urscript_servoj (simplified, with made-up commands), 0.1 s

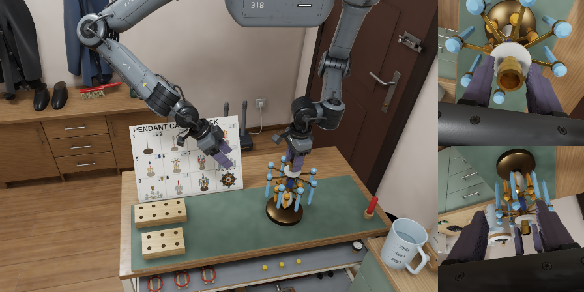R joints 8 62 -56 118 -40 -11 22, 248 -154 300, 1 62 -79, -100 2 0, 60. L joints -17 0 -18 108 -75 -95 -164, 235 71 257, 0 0 -100, -97 -23 0, 41. Torso joints 772. Base. Camera 1083 -220 1016, -78 4 -63, 3 100 2
right: servoj([0.1367, 1.0896, -0.9702, 2.0594, -0.6992, -0.1914, 0.3915])
right: rq_move(92)
left: servoj([-0.2997, -0.0003, -0.3176, 1.8805, -1.3110, -1.6643, -2.8649])
left: rq_move(143)
set_torso([0.772])
set_base([0.000, 0.000, 0.0000])

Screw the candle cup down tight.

left: servoj([-0.3040, 0.0296, -0.3444, 1.8952, -1.2104, -1.6482, -2.6701])
